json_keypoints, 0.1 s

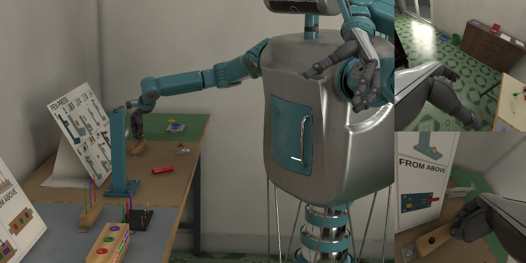R 328 -735 64, 0 0 -100, 0 -100 0, 11, tips 15 31 125, 24 57 126, 7 58 126. L 347 427 441, 78 -1 -62, 25 -91 33, 96, tips 15 12 123, 21 -106 124, 4 -106 125. Base. Camera 1010 1256 628, -41 -88 -25, -91 42 0
{"right": {"points": [328.0, -734.4, 184.3, 328.1, -719.5, 64.2, 327.9, -750.5, 64.4], "thumb": [15.3, 31.0, 124.6], "index": [24.0, 56.5, 125.9], "middle": [6.5, 57.7, 125.7]}, "left": {"points": [253.1, 428.6, 516.0, 361.6, 374.6, 460.5, 332.6, 480.2, 422.4], "thumb": [15.1, 11.9, 123.1], "index": [21.2, -105.6, 124.2], "middle": [4.1, -106.2, 125.3]}, "base": [0.0, 0.0, 0.000]}

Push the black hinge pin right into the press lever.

{"right": {"points": [328.0, -734.4, 186.1, 328.1, -724.9, 66.1, 328.0, -744.9, 66.1], "thumb": [16.1, 47.1, 119.9], "index": [22.2, 49.8, 123.1], "middle": [5.5, 53.7, 122.9]}, "left": {"points": [253.2, 428.6, 516.0, 361.7, 374.6, 460.6, 332.7, 480.3, 422.4]}, "base": [0.1, -0.1, 0.000]}
